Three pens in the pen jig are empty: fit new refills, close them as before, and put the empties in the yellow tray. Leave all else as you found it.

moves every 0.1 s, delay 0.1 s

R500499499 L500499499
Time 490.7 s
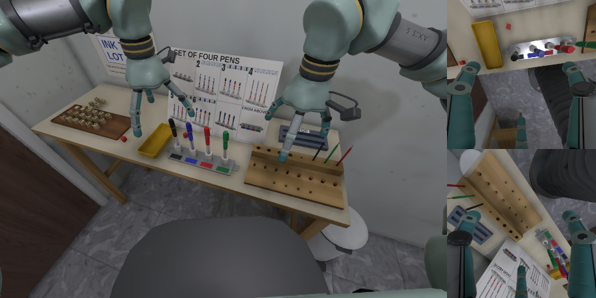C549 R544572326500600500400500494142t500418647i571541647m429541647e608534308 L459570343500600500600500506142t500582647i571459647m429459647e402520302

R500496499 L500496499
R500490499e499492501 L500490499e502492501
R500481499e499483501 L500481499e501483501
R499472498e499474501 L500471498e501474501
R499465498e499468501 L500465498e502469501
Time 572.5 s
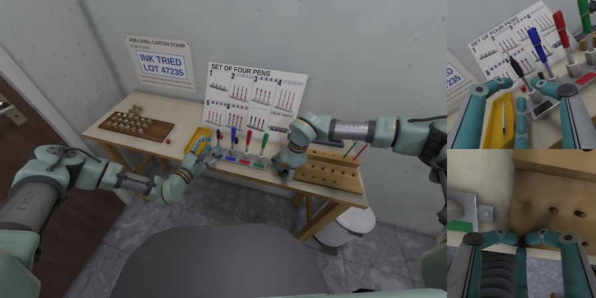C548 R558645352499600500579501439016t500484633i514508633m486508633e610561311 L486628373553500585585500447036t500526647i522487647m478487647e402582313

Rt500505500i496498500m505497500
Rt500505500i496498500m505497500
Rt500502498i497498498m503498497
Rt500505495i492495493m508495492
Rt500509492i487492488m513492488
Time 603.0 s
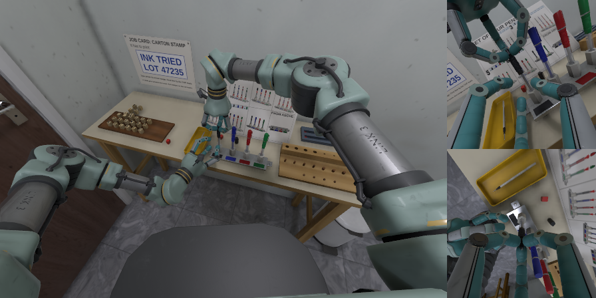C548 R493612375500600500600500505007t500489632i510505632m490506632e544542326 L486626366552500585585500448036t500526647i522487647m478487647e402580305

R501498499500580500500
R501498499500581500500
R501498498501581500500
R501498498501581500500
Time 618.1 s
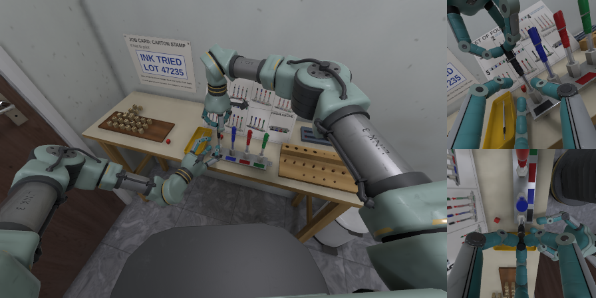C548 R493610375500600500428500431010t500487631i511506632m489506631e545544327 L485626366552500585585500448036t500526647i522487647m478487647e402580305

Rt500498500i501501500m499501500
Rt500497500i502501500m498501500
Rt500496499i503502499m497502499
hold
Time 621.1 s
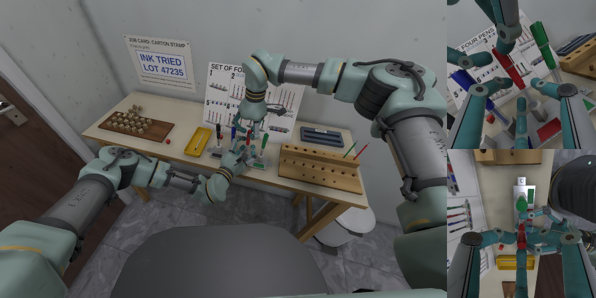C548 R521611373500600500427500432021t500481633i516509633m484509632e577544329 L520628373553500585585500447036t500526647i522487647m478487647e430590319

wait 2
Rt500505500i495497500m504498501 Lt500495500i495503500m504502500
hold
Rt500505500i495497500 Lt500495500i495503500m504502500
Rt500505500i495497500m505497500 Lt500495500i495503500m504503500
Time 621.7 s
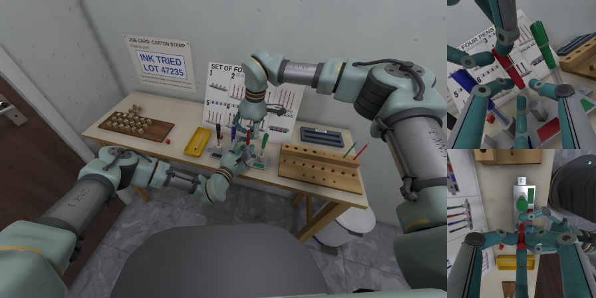C548 R521611373500600500427500432013t500485633i512507633m487508633e577544329 L520628373553500585585500447027t500521647i518490647m481489647e429590319

Rt500501498i496498497m503498497 Lt500495500i495503500m504503500
Rt500505495i491495492m509494492 Lt500495500i495503500m504503500
Rt500510492i486492487m514492487 Lt500495500i495503500m505502500
Rt500511492i485492487m515492487 Lt500500499i494503500m505502500
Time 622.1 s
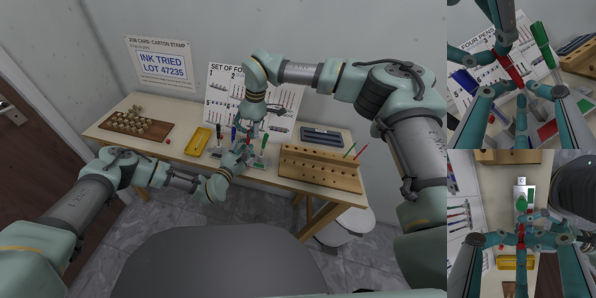C548 R521612373500600500427500432010t500486632i511506632m488506632e577544329 L520628373553500585585500447017t500517647i513492648m485492647e429590319

Ri486492489m515492489 Lt500500499i494504499m505503500
Li493505498m505503499
Rt500510493 Li493505499m505504500
Li494504499m505504500
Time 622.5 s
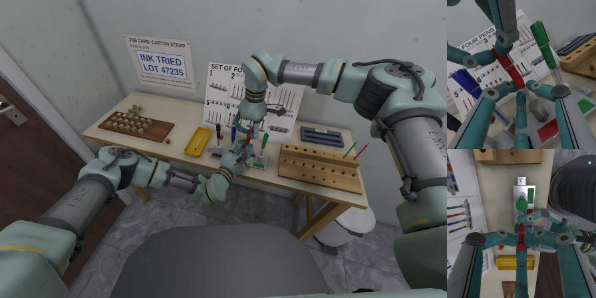C548 R521612373500600500427500432010t500486632i511506632m489507632e577544329 L520628373553500585585500447011t500518647i508494648m490494647e429590319

Lm506504499
Lt500496499i494505496m505504497
Lt500489495i485510489m514509490
Lt500482491i477515482m521513483
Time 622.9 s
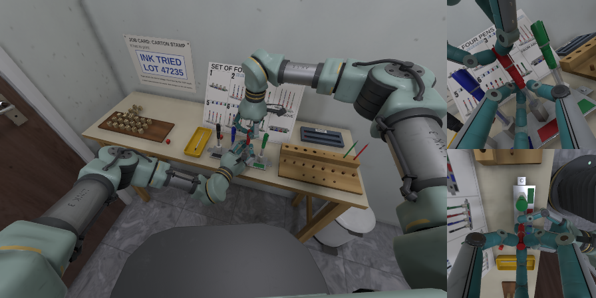C548 R521611373500600500427500432010t500486632i511506632m489507632e577544329 L520628373553500585585500447006t500517647i506496648m493495647e430590319

Lt500480489i475516479m524514481
hold
R500496499 Li476514481
R500492499m513490489
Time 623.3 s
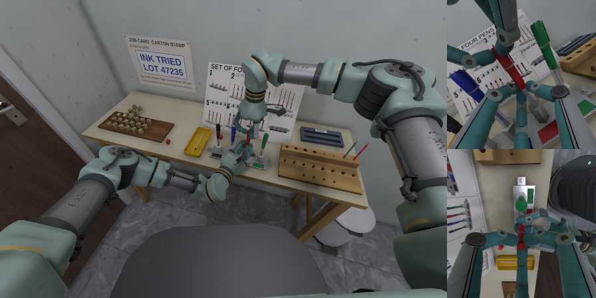C548 R521611372500600500427500432010t500486632i512505632m490507632e577544329 L520628374553500585585500447003t500516646i504497646m494497646e430590319

R500488499
R500484499
R500481499 Li476514481
R500477499
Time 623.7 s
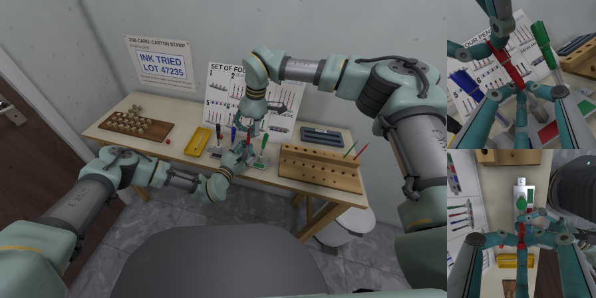C548 R522608373500600500427500432010t500486632i511505632m490507632e577542329 L520628373553500585585500447003t500515646i504497646m494497646e430590319

R499478498
R499483498
hold
Ri484493488m512489489
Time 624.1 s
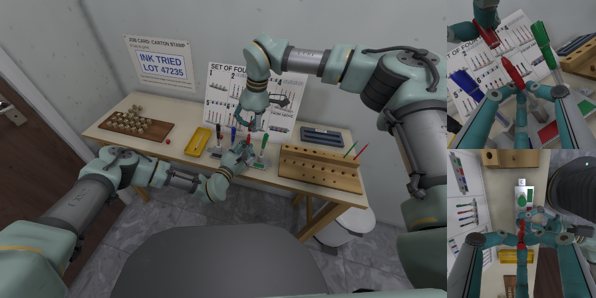C548 R522603373500600500427500432010t500486632i511505632m490507632e577539328 L520628373553500585585500447003t500516646i504497646m494497646e430590319

hold
hold
L499498499
hold
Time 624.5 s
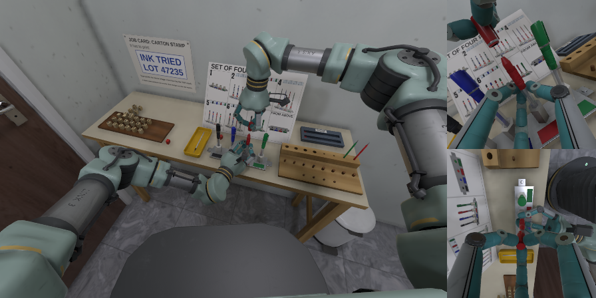C548 R522602373500600500427500432010t500486632i511505632m489507632e577539328 L520628373553500585585500447002t500515646i504497646m494497646e430590319

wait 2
L499498499
hold
Li477514481m522513482
hold
Li478514481m521512482
Lm520512483
Li479513481
Li480513482m519512484
R499498499 Li481513482
R502498509 Lt500487493i488509488m512508489
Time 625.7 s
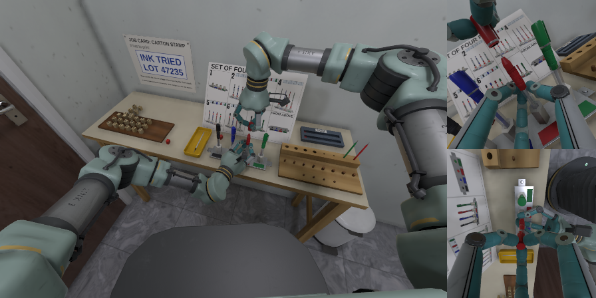C548 R522602373500600500427500432010t500486632i511505632m489507632e577539328 L520627374553500585585500447002t500515646i504498645m494498645e430590319

R506499522 Lt500498498i505499497m496499497
R511511536 Lt500508501i520491502m481491502
R514528545 Lt500511501i523490503m479490503
R513549541 Lt500511501i520491503m482491503
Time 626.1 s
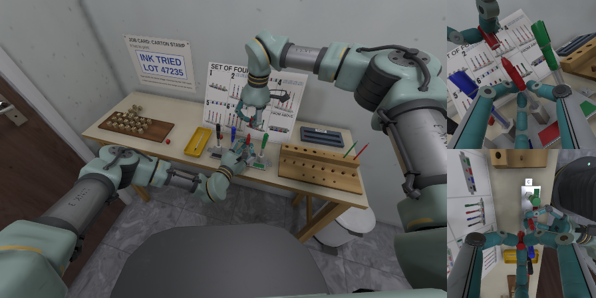C548 R524605382500600500427500432010t500486632i511505632m489507632e572541330 L520627374553500585585500447027t500522646i519492646m480491645e430590319

R510565531 Lt500505500i508495501m493495501
R506574518i485494488m512488488 L500499500t500501500i501498500m499498500
R503576508 L500499499t500499500i498500500m502500500
R501567502 L495499490i497500500m502500500
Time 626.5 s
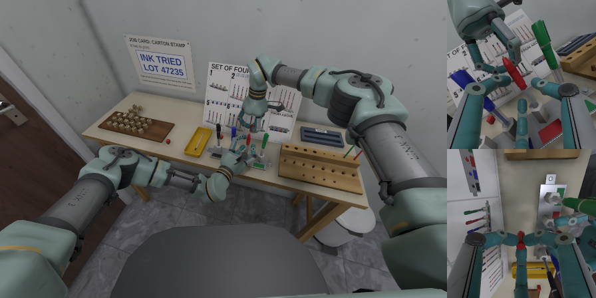C548 R527627391500600499427499432010t500486632i510506632m488506632e565555332 L520628374553500585585500447042t500527646i526487647m474487646e430590319

R500554499 L488499478m502500500
R500538498t500510494i487494490m513490489 L482499470i498500500m502500500
R500525498t500507496i492494494m510494493 L481499468
R499514498m511495493 L485499476i499500500
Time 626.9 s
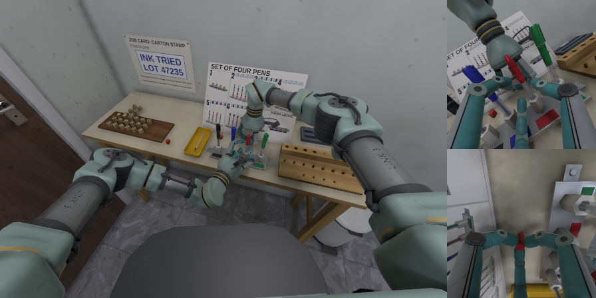C548 R527642391500600500427500432010t500486632i509507632m487504632e562565332 L516628367553500585585500447038t500526646i524487647m476487646e424592317

hold
Li499500500m501500500
hold
Ri493493493m511496492
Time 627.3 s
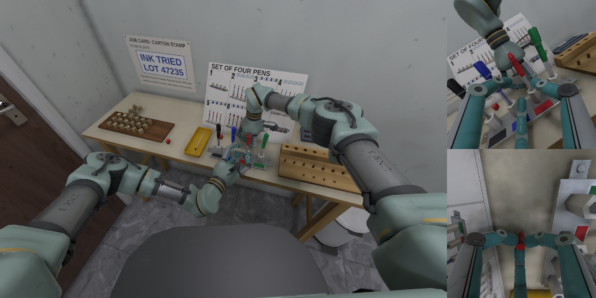C548 R527644391500600500427500432010t500486632i509507632m487504632e562566332 L514628364553500585585500447037t500526646i523487647m477487646e422593316

hold
hold
hold
hold
R501498498
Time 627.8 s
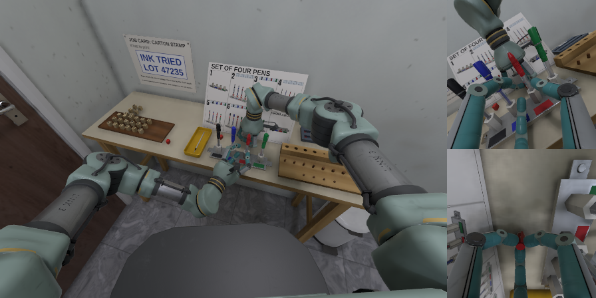C548 R527644391500600500427500432010t500486632i509507632m487504632e562566332 L514628364553500585585500447037t500526646i523487647m477487646e422593316

Ri493493494m512496493
hold
hold
Rt500506496i494493495m510496494
Rt500503499i497497498m504498498
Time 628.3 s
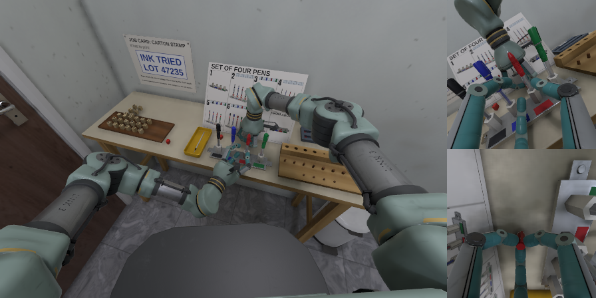C548 R527644391500600500427500432010t500486632i510506632m488505632e562566332 L514628364553500585585500447037t500526646i523487647m477487646e422593316

Rt500499500i500501500m499500500
Rt500498500i501501500m498501500
Rt500497500i502502500m498501500
Rm498501499
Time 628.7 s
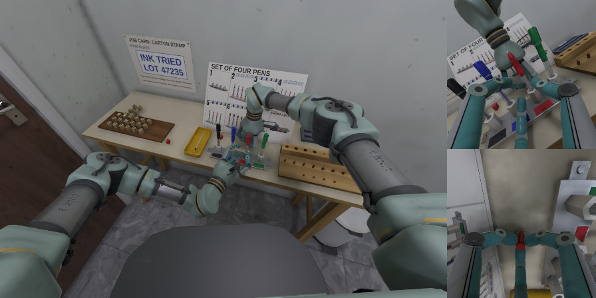C548 R527643391500600500427500432015t500484632i511508632m486506632e562566332 L514628364553500585585500447037t500526646i523487647m477487646e422593316

hold
Ri503501500m499501500
R500497497m500502501
R500484497
R500466498t500502500i500499500m502501500
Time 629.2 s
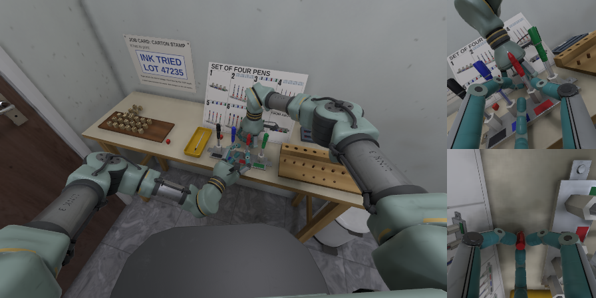C548 R527643391500600500427500432019t500482632i514509632m485508632e562565332 L514628364553500585585500447037t500526646i523487647m477487646e422593316

R500450498500510500500t500502499i497498498m503499498
R499441496500523500500t500501500i499499500m501500500
R498440491500538500500
R496443486500550500500
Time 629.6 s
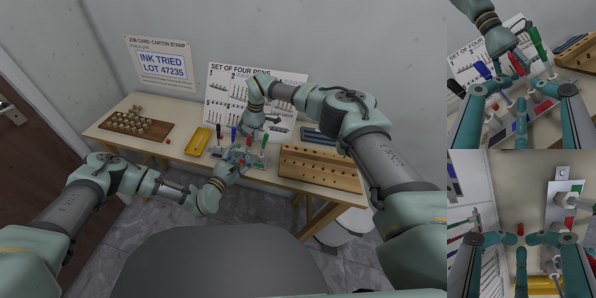C548 R527629391500600500418500442016t500484632i513508632m486508632e566555332 L514628364553500585585500447037t500526646i523487647m477487646e422593316

R494449478500558500500
R493455472500562500500
R490462464500563500500
R489469459500562500500
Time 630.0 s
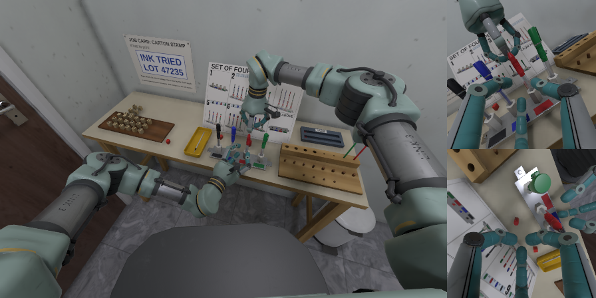C548 R525614384500600501400500499016t500484632i514508632m486508632e573547331 L514628364553500585585500447037t500526646i523487647m477487646e422593316

R489485463500554501500
R492503472500543501500
R495518483499529501500
R497524491
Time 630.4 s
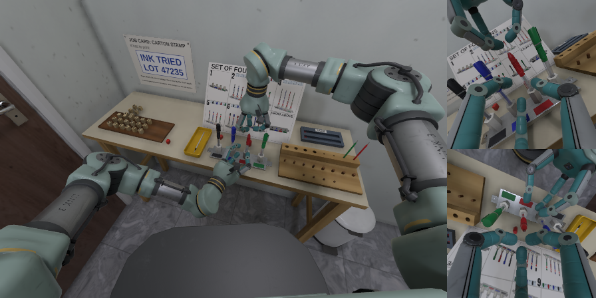C548 R522610374500600501415499553016t500484632i514508632m486508632e578549330 L514628364553500585585500447037t500526646i523487647m477487646e422593316

R499520496
Rt500502500i498499500m502499500
Rt500504500i496498500m504498500
Rt500504500m504497500
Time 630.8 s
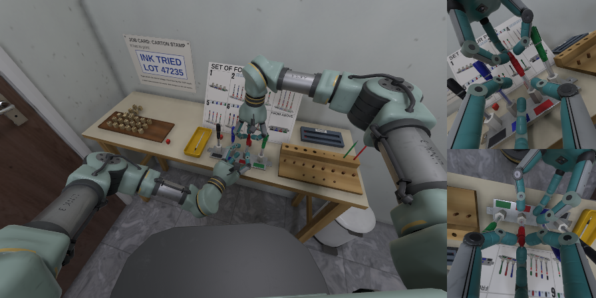C548 R522616373500600500420500560014t500485632i513507632m487508633e578552329 L514628364553500585585500447037t500526646i523487647m477487646e422593316

Rt500504500i496498500m504497500
Rt500504500i500500501m500499500
Rt500504497i494496495m507496495
Rt500510492i485491487m515491487
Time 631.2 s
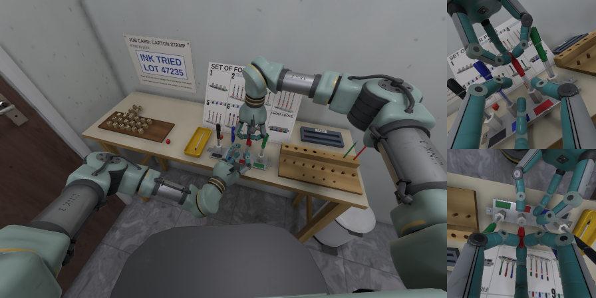C548 R522616373500600500420500560008t500489633i510506633m489506633e578552329 L514628364553500585585500447037t500526646i523487647m477487646e422593316

Rt500515487i479487479m522488479
Rm521488480
hold
hold
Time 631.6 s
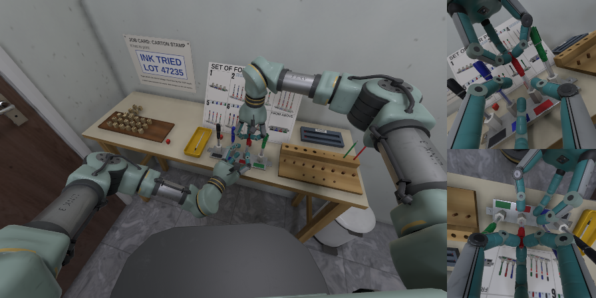C548 R522616373500600500420500560007t500489632i509506632m490505632e578552329 L514628364553500585585500447037t500526646i523487647m477487646e422593316

hold
hold
hold
hold
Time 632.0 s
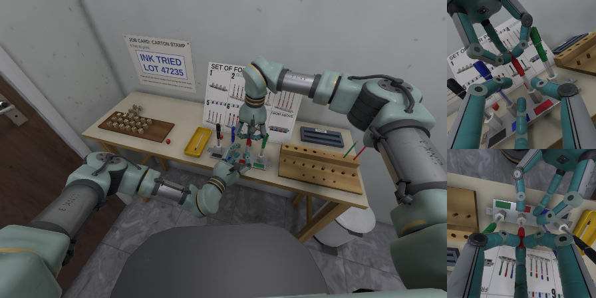C548 R522616373500600500420500560007t500489632i508506632m489505632e578552329 L514628364553500585585500447037t500526646i523487647m477487646e422593316

R500495499500496500500
R500492499500489500500m522490479
R499492499500468500500
R499494498500446499500
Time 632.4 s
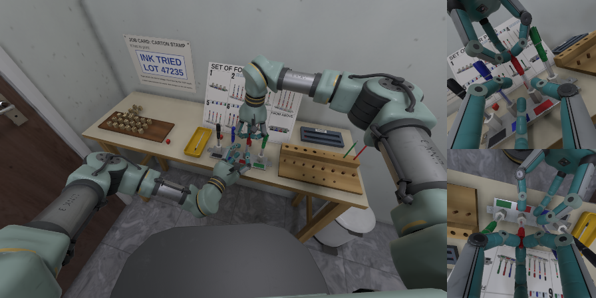C548 R522615373500600500414500551007t500489632i509506632m489505632e578551329 L514628364553500585585500447037t500526646i523487647m477487646e422593316

R499497498501429499500
R500497499501422500500
R500497499500419500500
R500497499500418500500t500515487i482486481m523491480
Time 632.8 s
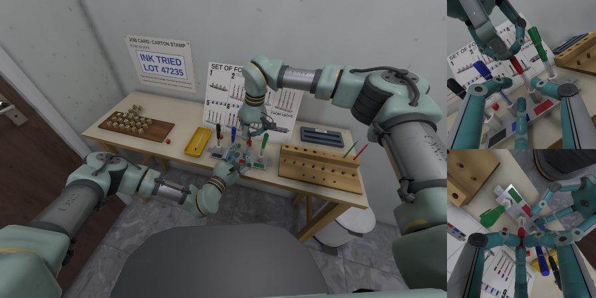C548 R522614373500600500403500475006t500489632i509506632m489505632e577547329 L514628364553500585585500447037t500526646i523487647m477487646e422593316

R500497499500417500500
R500498499500417500500
R500498498500417500500
R500498498500417499500
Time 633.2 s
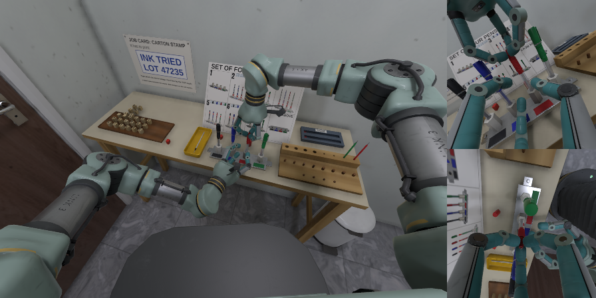C548 R522614373500600500458500409006t500489632i509506632m489505632e577543329 L514628364553500585585500447037t500526646i523487647m477487646e422593316

R499498499500417500500
R499499499500417500500
R500499499500417500500
R500499498500417500500
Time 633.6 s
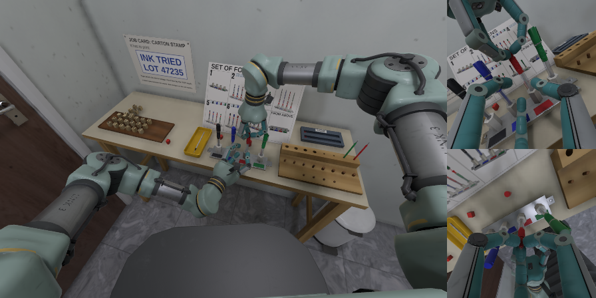C548 R522614373500600500545500411006t500489632i509506632m489505632e576540329 L514628364553500585585500447037t500526646i523487647m477487646e422593316

R500499498500417500500
R500499498500417500500
R500499499501417500500
R500499499500417500500
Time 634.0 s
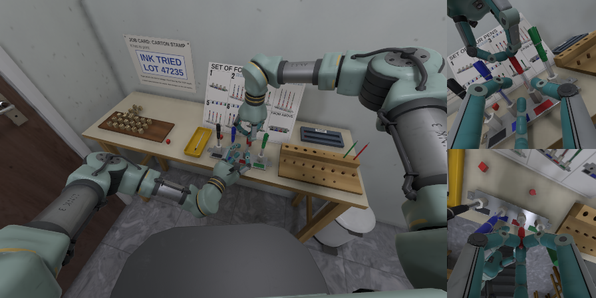C548 R522614373500600500598500479007t500489632i509506632m489505632e575538329 L514628364553500585585500447037t500526646i523487647m477487646e422593316

R500499499500417500500
R500499499500417500500i482485480m523492480
R500498499500417500500
R500499499501419500500
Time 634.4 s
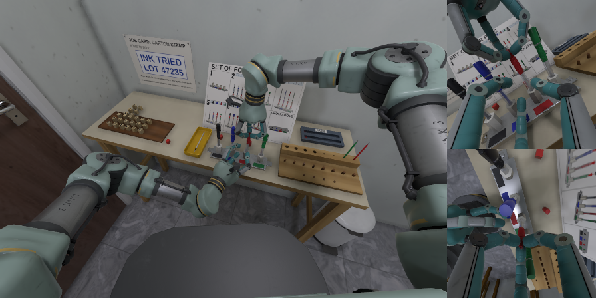C548 R522614373500600500578500563007t500489632i509506632m490505632e574536329 L514628364553500585585500447037t500526646i523487647m477487646e422593316

R500501499500428500500
R500504498500441500500t500512491i485489486m518493486
R500504498500461499500t500504497i495495496m507498496
Rt500499500i501500500m499500500
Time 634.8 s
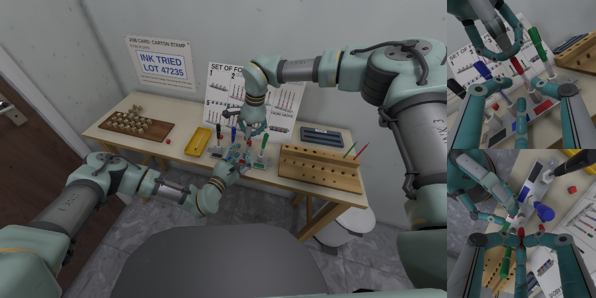C548 R522615373500600500520500598007t500489632i509506632m490505632e574536329 L514628364553500585585500447037t500526646i523487647m477487646e422593316

R500501499t500498500i502501500m498501500
Rt500497500i503502500m497501500
hold
R500498498500502500500m499501500
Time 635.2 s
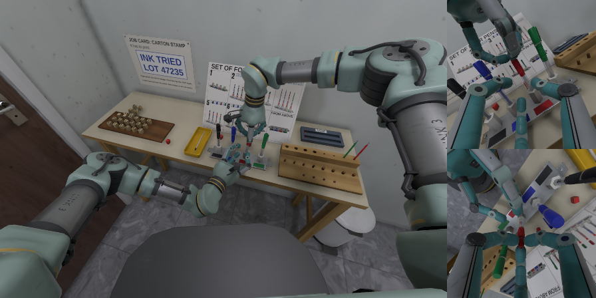C548 R522616373501600500512500599012t500486632i511508632m487506632e574536329 L514628364553500585585500447037t500526646i523487647m477487646e422593316

R499493498500513501500i501500500
R499488498500528501500m500501500
R500488499500549500500
R500491499500565500500m500501500
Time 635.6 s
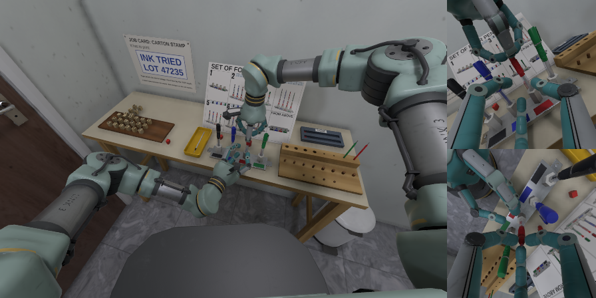C548 R522614373500600500536500593013t500485632i512508632m487507632e574535329 L514628364553500585585500447037t500526646i523487647m477487646e422593316

R500495499500576500500i501500500
R499497499501580500500
R500499499501582500500
R500499498500583500500
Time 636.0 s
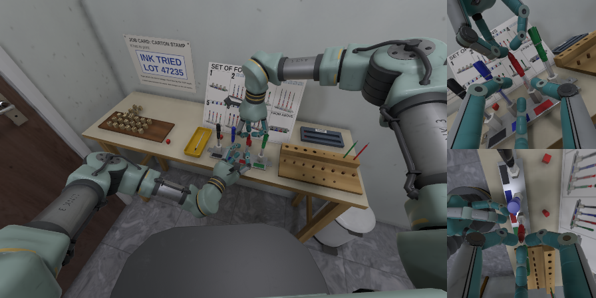C548 R522613373500600500593500537014t500485632i513508632m487507632e574536329 L514628364553500585585500447037t500526646i523487647m477487646e422593316

R500499498500583500500
R500498498500583500500
R500499499500583500500
R500499499500583500500
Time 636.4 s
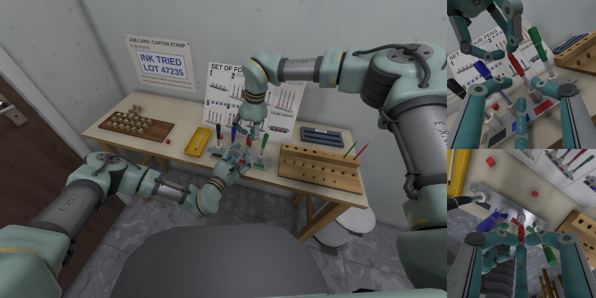C548 R522613373500600500587500450014t500485632i513508632m487507632e575537329 L514628364553500585585500447037t500526646i523487647m477487646e422593316

R500499499501583500500
R500499499501583500500
R499498498501583500500
R499498498500583500500
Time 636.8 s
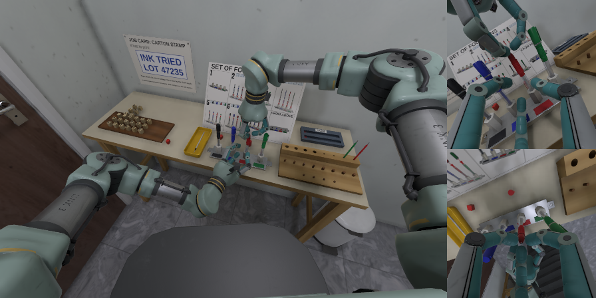C548 R522613373500600500516500401014t500485632i513508632m487507632e576540329 L514628364553500585585500447037t500526646i523487647m477487646e422593316

R499499498500583500500
R500499499500583501500
R500499499500583500500
R500498499500583500500
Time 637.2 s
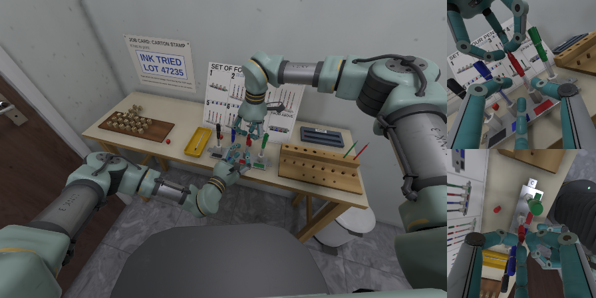C548 R522613373500600500433500426014t500485632i513508632m487507632e577543329 L514628364553500585585500447037t500526646i523487647m477487646e422593316

R500499498500583500500e499517502
R500499499500583500500
R500499498500583500500
R500500499500580500500
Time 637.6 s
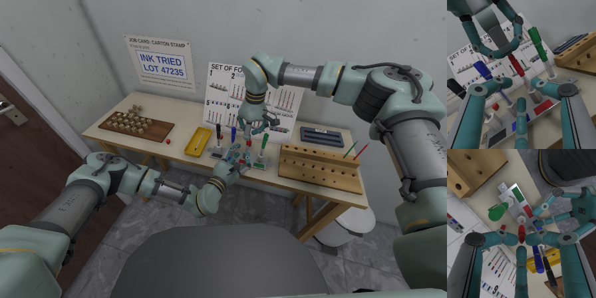C548 R522613373500600500400500506014t500485632i513508632m487507632e577547329 L514628364553500585585500447037t500526646i523487647m477487646e422593316

R500505499500562500500
R499509499501541500500
R499509498501521500500
hold
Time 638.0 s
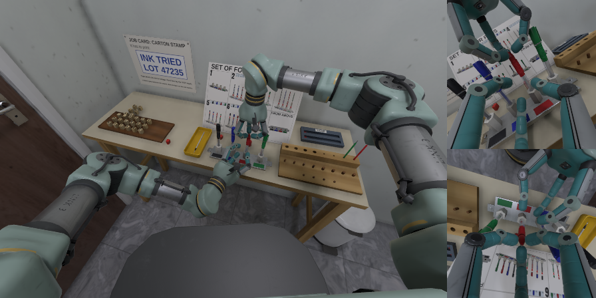C548 R522615373500600500419500558014t500485632i513508632m487507632e578552330 L514628364553500585585500447037t500526646i523487647m477487646e422593316

R500501499500503500500
hold
R500499499
hold
